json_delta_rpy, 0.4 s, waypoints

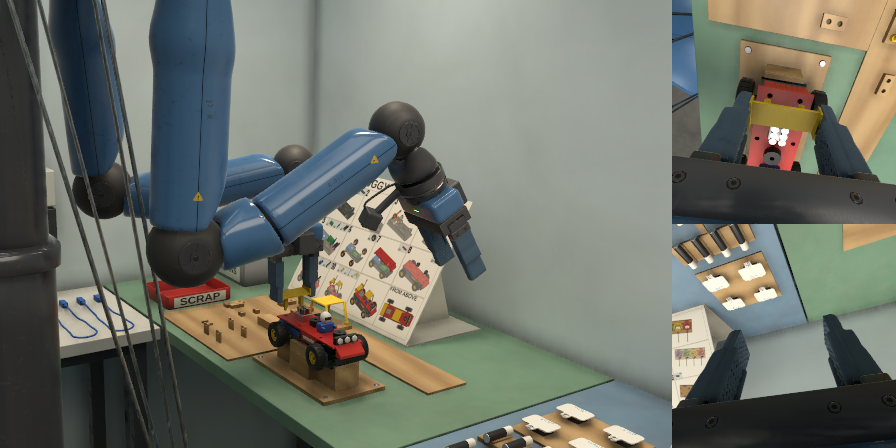R 438 -282 259, 50 -7 -87, 14 99 0, 68. L 387 81 123, 0 0 -100, 100 -1 0, 57. Base. Camera -414 -1189 595, 56 80 -23, 82 -57 2

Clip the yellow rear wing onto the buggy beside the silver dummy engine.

{"right": {"position": {"x": 0.3, "y": 0.5, "z": 0.1}, "rotation": {"roll": -0.2, "pitch": 0.0, "yaw": 0.1}}, "left": {"position": {"x": 1.1, "y": -0.9, "z": -7.9}, "rotation": {"roll": 0.0, "pitch": 0.0, "yaw": -1.0}, "grip": 0.50}, "base": {"forward": 0.0, "left": -0.2, "turn_left": 0.0}}
